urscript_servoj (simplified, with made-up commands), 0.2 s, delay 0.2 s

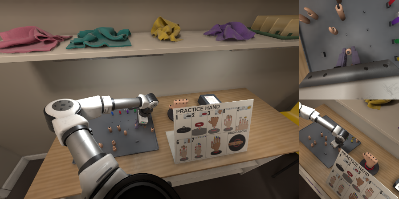R joints -44 98 107 116 98 95 -162, 667 6 36, 0 42 -91, 100 0 0, 15. Torso joints 631. Base. Camera 253 -13 629, 73 -12 -67, -16 -99 0
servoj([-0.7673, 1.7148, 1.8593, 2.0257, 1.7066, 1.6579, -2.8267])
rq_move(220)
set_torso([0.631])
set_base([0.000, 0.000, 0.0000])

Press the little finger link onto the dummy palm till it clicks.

servoj([-0.7660, 1.7493, 1.8259, 2.0523, 1.6983, 1.6611, -2.7502])
rq_move(254)
